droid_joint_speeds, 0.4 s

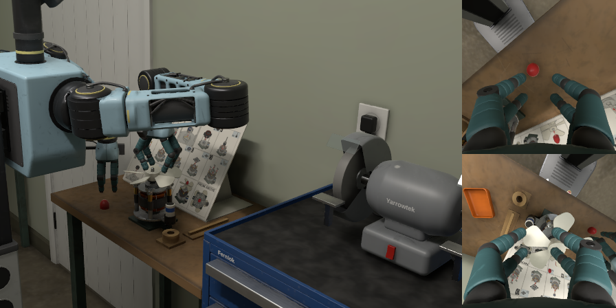R joints 96 44 -93 132 92 -88 -29, 333 -102 190, 3 0 -100, -45 89 -1, 37, tips 19 -27 131, 19 27 131, -19 27 131, -19 -27 131. L joints 93 43 -115 132 75 -71 -34, 313 117 71, 0 0 -100, 57 82 0, 38, tips 19 27 131, 19 -27 132, -19 -27 132, -19 27 131. Torso joints 730. Base. Camera -509 -1252 705, 66 68 -32, 73 -68 3

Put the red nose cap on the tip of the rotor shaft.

[-0.16, 0.82, -0.27, 0.27, -0.33, 0.14, -0.51, 0.66, 0.000, 0.000, 0.000, 0.000, 0.000, 0.000, 0.000, 0.000, 0.000, 0.000, 0.000, 0.000, -0.09, -0.04, -0.04, -0.06, -0.11, 0.06, 0.08, 0.66, 0.000, 0.000, 0.000, 0.000, 0.000, 0.000, 0.000, 0.000, 0.000, 0.000, 0.000, 0.000, 0.000, 0.000, 0.000, 0.000]
